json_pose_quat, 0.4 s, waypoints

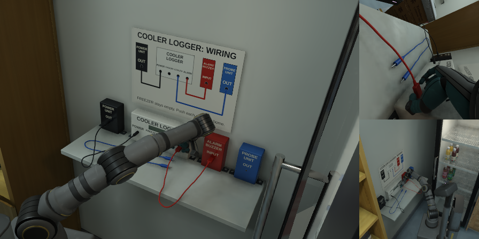R 499 -293 45, 43 -9 -90, 15 99 -3, 18, tips 17 17 92, 14 59 92, 6 37 56. Base. Camera -459 -454 746, 85 15 -51, 21 -97 7
{"arm": {"position": [0.499, -0.293, 0.045], "rotation": [0.224, 0.073, 0.971, -0.030], "gripper": 0.018, "thumb": [0.017, 0.017, 0.092], "index": [0.014, 0.059, 0.092], "middle": [0.006, 0.037, 0.056]}, "base": [0.000, 0.000, 0.000]}

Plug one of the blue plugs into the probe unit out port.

{"arm": {"position": [0.496, -0.293, 0.055], "rotation": [0.224, 0.088, 0.970, -0.033], "gripper": 0.012, "thumb": [0.015, 0.022, 0.090], "index": [0.015, 0.057, 0.091], "middle": [0.005, 0.036, 0.062]}}
